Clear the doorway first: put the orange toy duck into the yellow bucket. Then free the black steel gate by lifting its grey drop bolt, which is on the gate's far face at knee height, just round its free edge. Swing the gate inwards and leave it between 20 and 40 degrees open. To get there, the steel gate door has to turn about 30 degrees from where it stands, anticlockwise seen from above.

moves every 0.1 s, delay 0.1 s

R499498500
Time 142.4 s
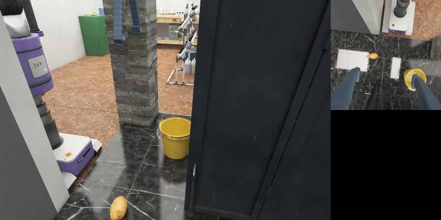C529 R456534478499600500522500598190e363390515

R499500500
R499504501e500506500
R499509501e500512500
R499515501e500517500
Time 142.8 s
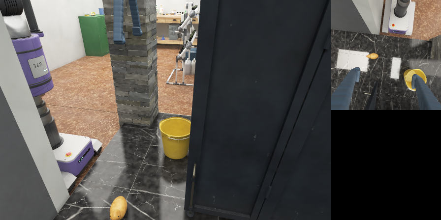C529 R456536478499600500522500598190e363390515

R500519500e500519500
R499523500e501522499
R499523500e501522500
R499520500e500521500
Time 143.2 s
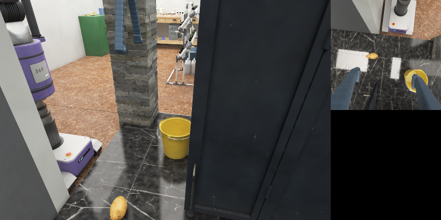C529 R456546478499600500522500598190e364399515

R499519500e500521500
R499520500e500521500
R499518500e500520500
R499518501e500520500
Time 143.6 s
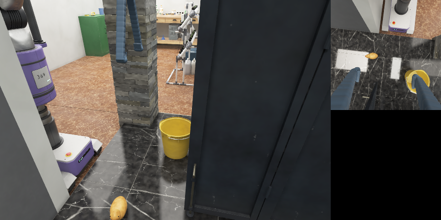C529 R457555478499600500522500598190e364408515

R499518501e500520500
R499517500e499519500
R499518500e500520500
R499519500e500520500
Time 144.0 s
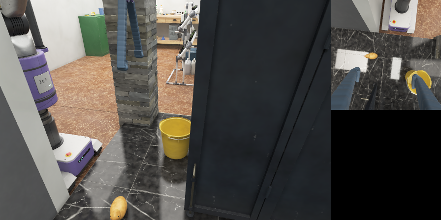C529 R456563478499600500522500598190e364417515

R499517500e500520500
R499518500e500521500
R499519500e500521500
R499519500e500520500
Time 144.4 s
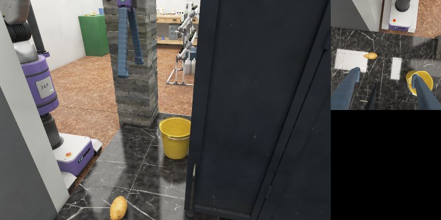C529 R456572478499600500522500598190e364425515

R499517500e500520500
R499518501e500520500
R499517501e499520500
R499513500e498519501
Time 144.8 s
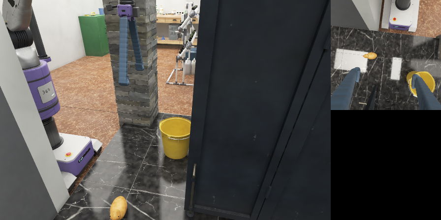C529 R456581478499600500522500598190e364434515

R499506500e498513501
R500501500
hold
hold
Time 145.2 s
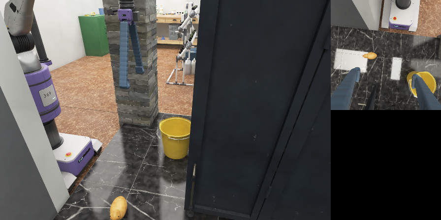C529 R457584478499600500522500598190e363440515

hold
hold
R495520494500494500497
R491541488499487500494
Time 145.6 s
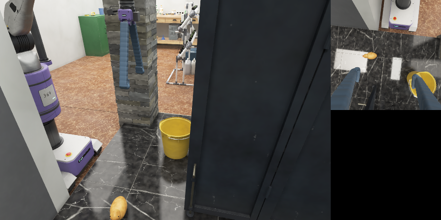C529 R457584478499600500521500598190e363440515

R489552485499484500500
R489550486499483500496
R489551484499483500500
R489552485499483500497
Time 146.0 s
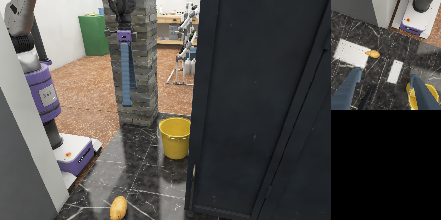C529 R452607472498600500497500600180e367445511

R488551485499483500500
R489550485499484500497
R489552485499484500500
R490552485498483500497
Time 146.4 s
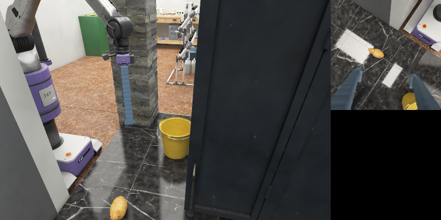C529 R447630465498600499472500596174e374454504

R489550485498483500500
R489550485499484500496
R489551485499484500500
R489552485498483499497
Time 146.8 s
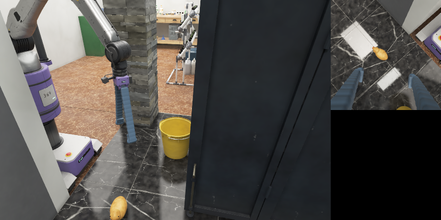C529 R443653459497600498448500586167e380466496

R489551485498483499500
R489551485499484500497
R490551486499484500500
R489552485498483500497
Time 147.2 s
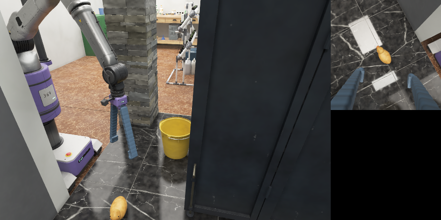C529 R439676452497600497429500570161e386480488

R489550485498484499500
R490551485498484499496
R490551485498483500500
R489551485499483500497
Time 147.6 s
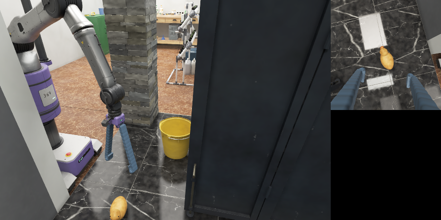C529 R434699446498600495413501550154e390497480

R488552485499483500500
R490551484498484499497
R490551485498484499500
R489550485498484499497
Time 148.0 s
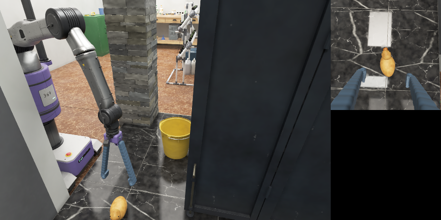C529 R430722440498600495404500527148e392516473

R490548485498484499500
R491543487498486499500
R495525492499491499500
R498507497
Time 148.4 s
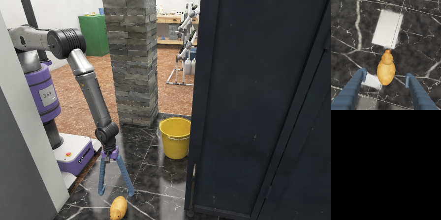C529 R425742434500600494400500505145e391536466

hold
hold
R500498501
hold
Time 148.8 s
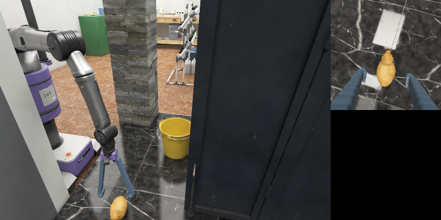C529 R425743434500600493400501504145e391537465

R500497501
R500496501
hold
hold
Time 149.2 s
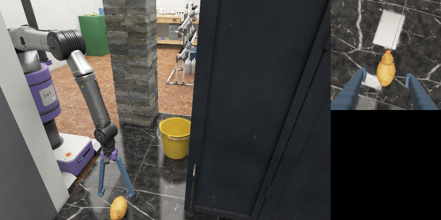C529 R425742434501600493400501504145e391537466

hold
R500512498
R500527496
R499539495
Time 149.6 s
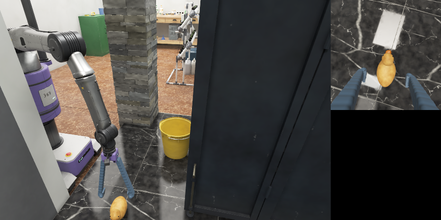C529 R425746433500600493400500504145e391539466

R501541495
R500540496499499499500
R500537496
R500530496
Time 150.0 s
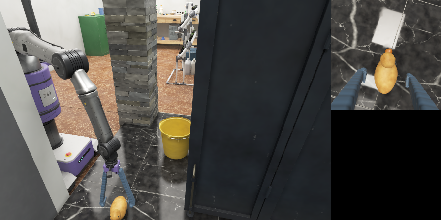C529 R425764432499600494400499503145e391558465

R500525497
R500513498
hold
R500498500
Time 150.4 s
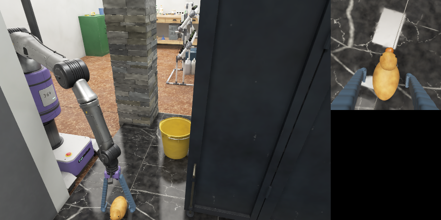C529 R426773431500600493400500503145e389569465

hold
hold
hold
R499498500500500500460
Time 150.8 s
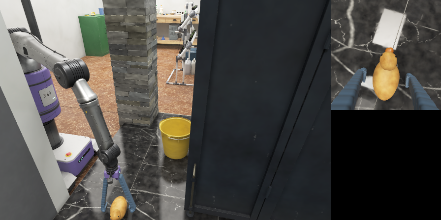C529 R426773431501600493400501503145e389569465

R499499500500500500460
R500499500500500500460
R500498500500500500460
R500498500500500500460
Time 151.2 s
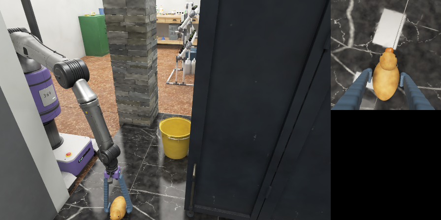C529 R426773431500600493400501503100e389569465

R500498500500500500490
R501490502500500500490
R503476505500500500490
R506462508500499499500
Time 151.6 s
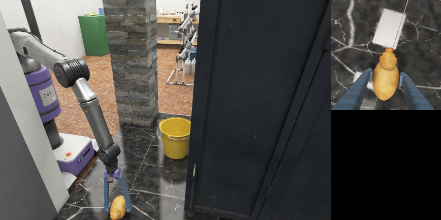C529 R426771431501600493400501503098e389568465

R508453513
R511450519501498500500
R514452524501498500500
R517458528501498500500
